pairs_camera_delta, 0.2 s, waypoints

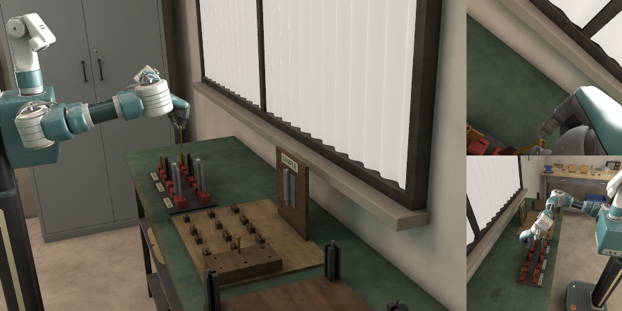R -198 -109 1863, 6 94 32, 95 -16 28, 0, tips 15 35 124, 17 56 126, 7 45 63, -10 43 56, -22 42 51. Base. Camera 1490, -6 -94 -33

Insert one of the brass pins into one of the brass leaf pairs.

position x=-10 y=-2 z=+53 rotation rx=+0.3 ry=+0.0 rz=-0.2 grip=-1 thumb thumb_x=+2 thumb_y=+14 thumb_z=-5 index index_x=+2 index_y=-14 index_z=-5 middle middle_x=+0 middle_y=-1 middle_z=+1 ring ring_x=+0 ring_y=-1 ring_z=+0 little little_x=+1 little_y=+0 little_z=+0 | base forward=+0 left=+0 turn_left=+0.0
